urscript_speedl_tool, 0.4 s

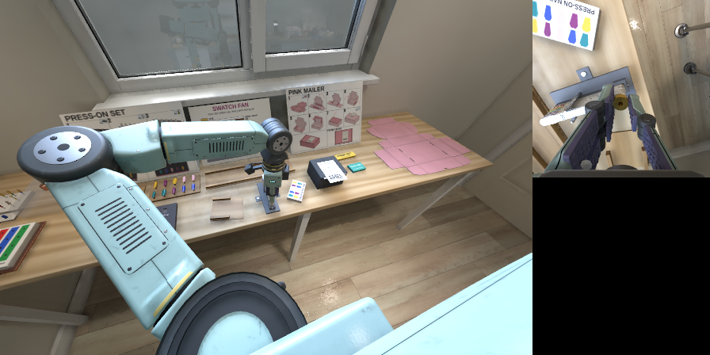R 21 503 374, 0 100 0, -7 0 -100, 18. Base. Camera 588, 0 74 67, 100 0 0

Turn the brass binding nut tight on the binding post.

speedl(in_tool([0.000, 0.000, 0.001, 0.00, 0.00, 0.50]), a=5)
rq_move(254)
set_base([0.000, 0.000, 0.000])
